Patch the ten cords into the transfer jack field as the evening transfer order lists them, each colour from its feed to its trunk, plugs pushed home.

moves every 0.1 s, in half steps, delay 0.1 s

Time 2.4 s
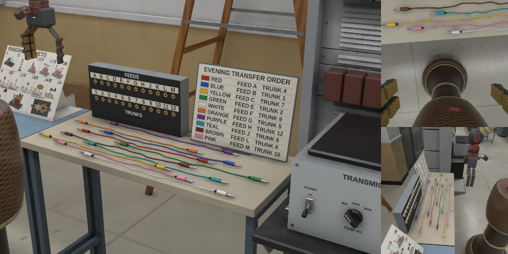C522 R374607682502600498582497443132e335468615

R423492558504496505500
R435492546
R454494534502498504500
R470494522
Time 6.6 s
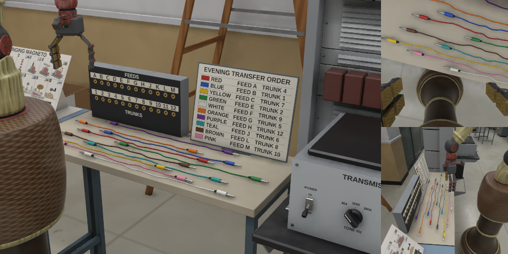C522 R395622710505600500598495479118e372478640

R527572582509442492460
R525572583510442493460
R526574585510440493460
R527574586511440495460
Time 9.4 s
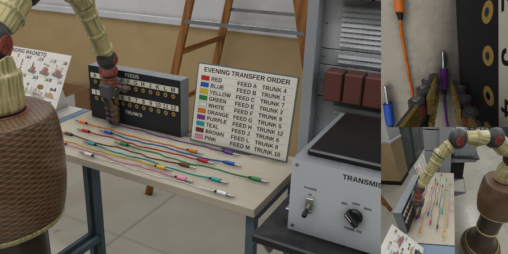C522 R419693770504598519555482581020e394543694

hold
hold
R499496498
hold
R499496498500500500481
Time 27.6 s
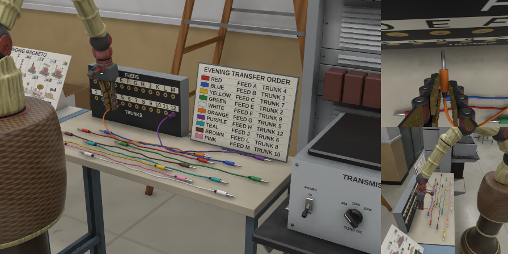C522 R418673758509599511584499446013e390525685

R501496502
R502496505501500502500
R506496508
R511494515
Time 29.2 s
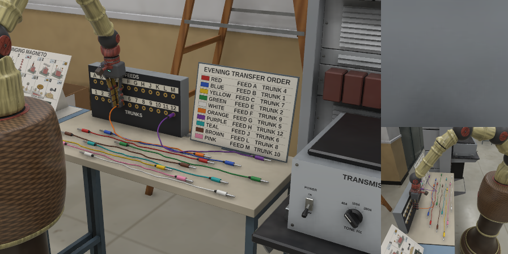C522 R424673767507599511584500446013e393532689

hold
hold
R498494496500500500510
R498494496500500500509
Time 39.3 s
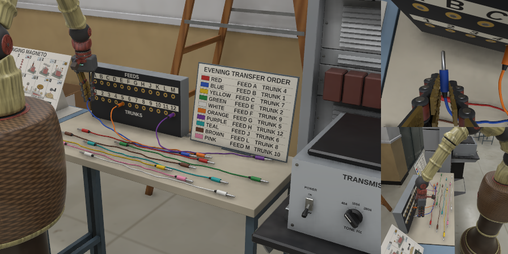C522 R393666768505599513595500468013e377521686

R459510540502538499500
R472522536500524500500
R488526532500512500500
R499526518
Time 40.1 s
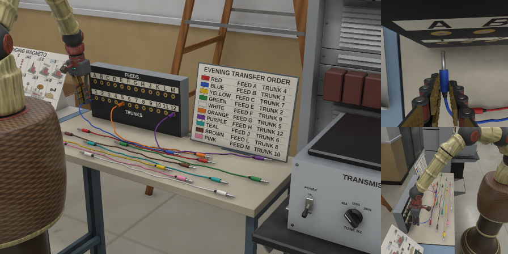C522 R387674779508599512584499446013e371532694

R499496498
hold
hold
R503494501
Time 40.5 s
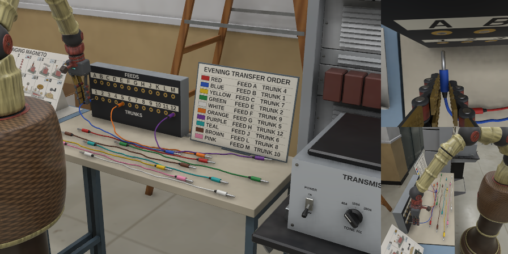C522 R387674779508599512584499446013e371532694

R504494505501502502500
R508494509
R512496512
R514496518
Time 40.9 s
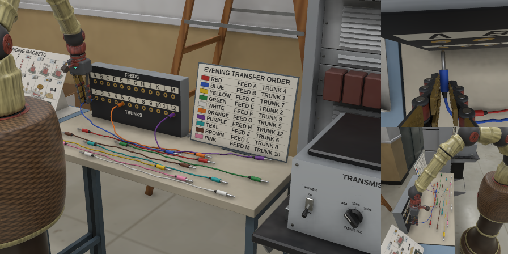C522 R388673781508599512584500445013e372533695

R513496520
R517494523
R516492521504500498500
R518490525
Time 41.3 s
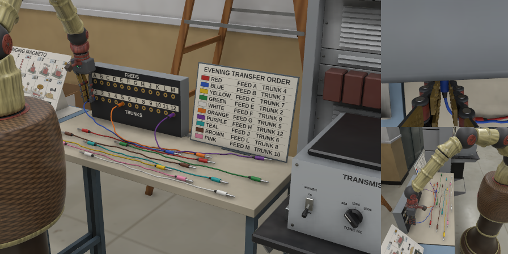C522 R391673785507599511584500446013e374536696

R518490527
R520490531505502498500
R516490521
R509490511
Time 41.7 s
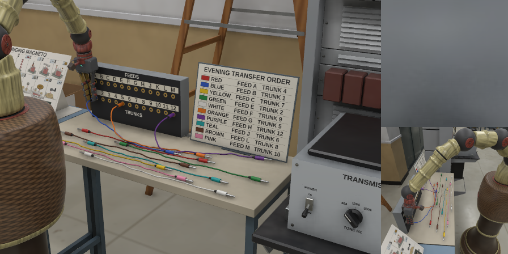C522 R392673788507599510584500445013e375540698

R506492508505500498500
R503494501504500498500
R500494496
R500496496
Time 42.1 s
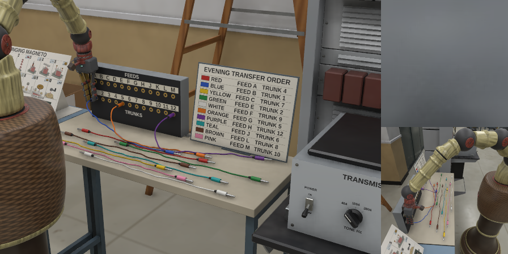C522 R392673787507599511584500446013e375540698

R500494496
R500494496e500506515
hold
Re500508515
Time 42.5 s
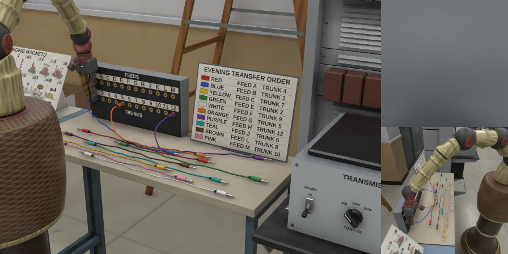C522 R392674787507599512584500446013e375539697

hold
hold
hold
R500494496500502500510
hold
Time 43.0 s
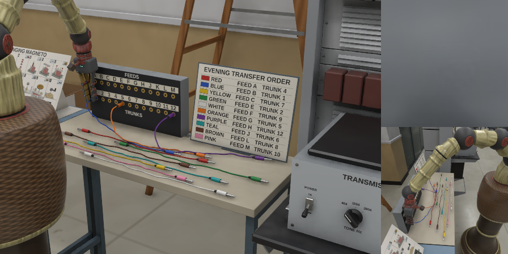C522 R392674787508599512584500446013e375538698

hold
hold
hold
hold
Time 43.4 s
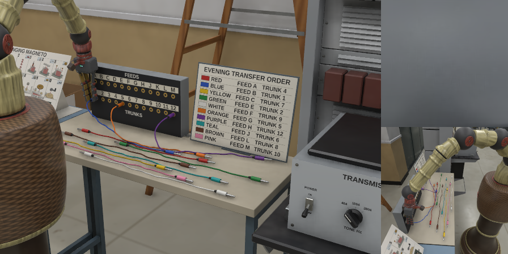C522 R392673787508599511584500445020e375538698

hold
hold
R498490495
R496478491
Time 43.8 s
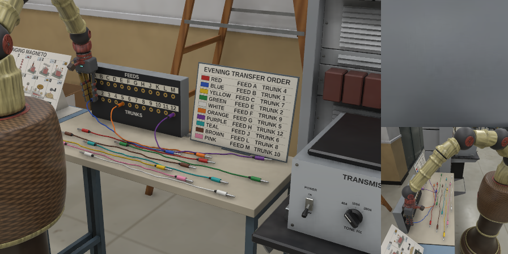C522 R392673787508599511584500445023e375538698

R494466481500494500500
R492458471500484500500
R492464462500472500500
R495478459500458500500
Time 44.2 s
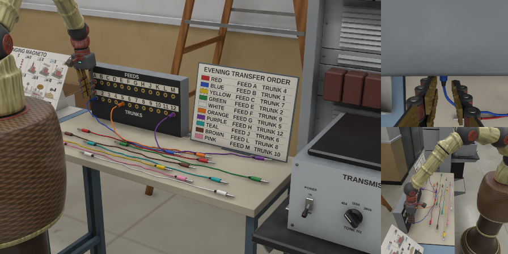C522 R391667784507599512587500451023e374532695

R497492458500448500500
R498496461501444502500
R498496461498442501500
R498496460500440500500
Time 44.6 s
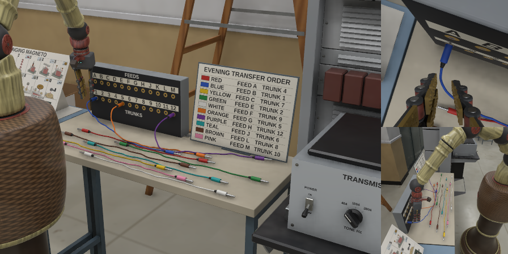C522 R390666776502599514599500485023e375525691

R498496460500440500500
R499496457500442500500
R500494461500442500500
R498496460499442503500
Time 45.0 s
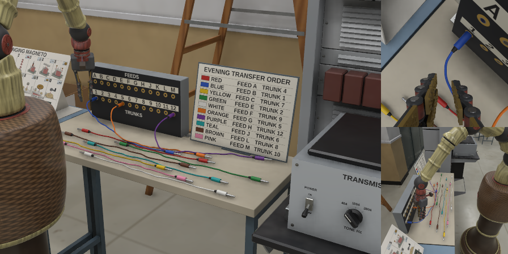C522 R390666768497599514596499527023e377521687

R498498461499442503500
R499496463500442500500
R498496460500442500500
R497496458500442500500
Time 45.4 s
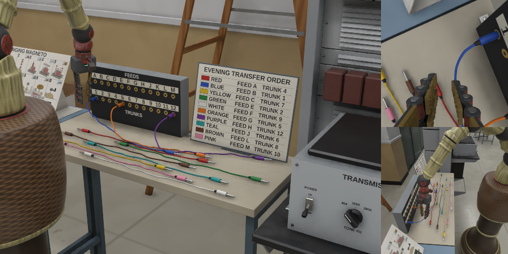C522 R389666761492599511578499563023e379519685

R497496462500452500500
R497496469500466500500
R498498477500480500500
R500496489500490500500
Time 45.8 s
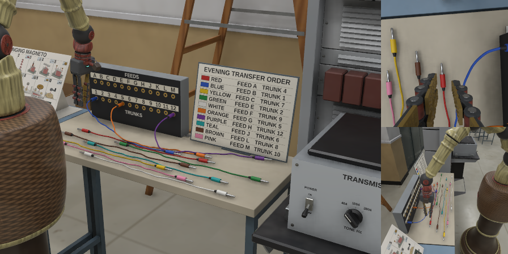C522 R388666754489599508555499583023e380517682

hold
R501496497
hold
hold
hold
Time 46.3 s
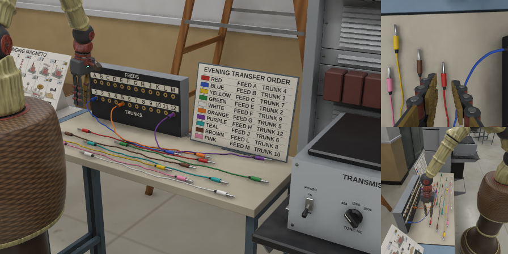C522 R389666754489599508553500585023e380517682

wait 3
R506506493
R512520488499500503500
R522542481497500503500
R531556480497500503500
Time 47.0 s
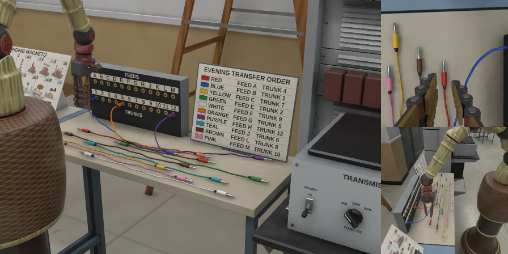C522 R390668753488599507553500585023e381518683

R526568480
R516566486498502501500
R503562492
R497556497
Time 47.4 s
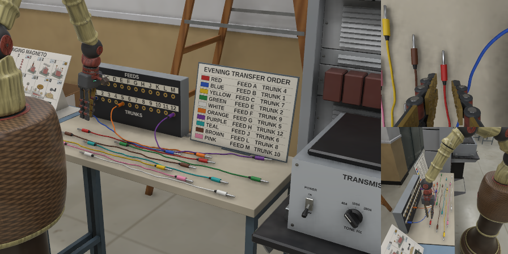C522 R395681750486599505553503584023e386528687

R492550497
R493542499
R495528498
R498516496
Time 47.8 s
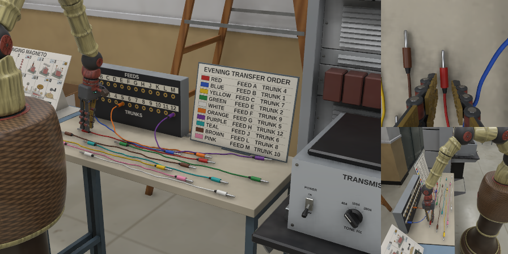C522 R393693750486599505554503584023e386537690

hold
hold
hold
hold
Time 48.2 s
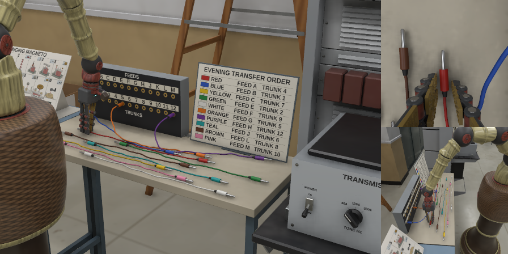C522 R393695750486599505554503584023e386539691

R499498498500500500477
R499500498
hold
R501498497
R501498497
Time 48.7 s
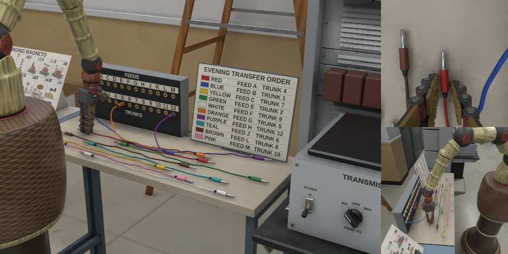C522 R393695750486599505554503584017e386539691

hold
hold
hold
R500492496
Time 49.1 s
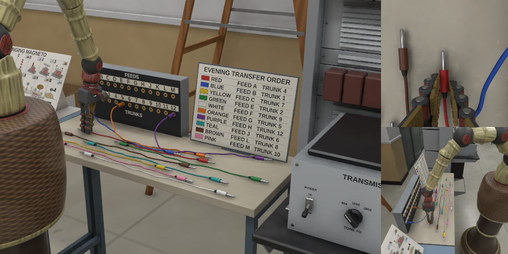C522 R393696750486599505554503584013e386539691

R502484495
R505462496
R509440496
R512420497500502500500
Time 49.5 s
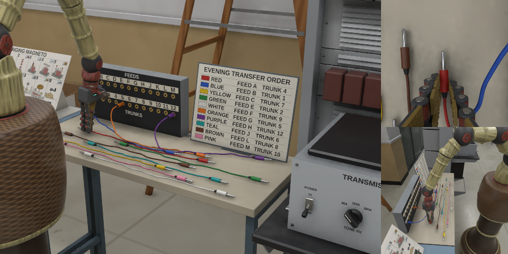C522 R394693750486599505554503584013e387537690

R510416493500506500500
R511418500500520500500
R512424503500534500500
R515434509500546500500
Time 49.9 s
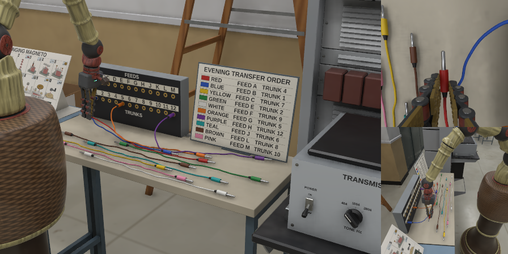C522 R396677749487599507559502581013e386524684

R516446511500554500500
R513464510500558500500
R513480510500558500500
R513490510499558498500
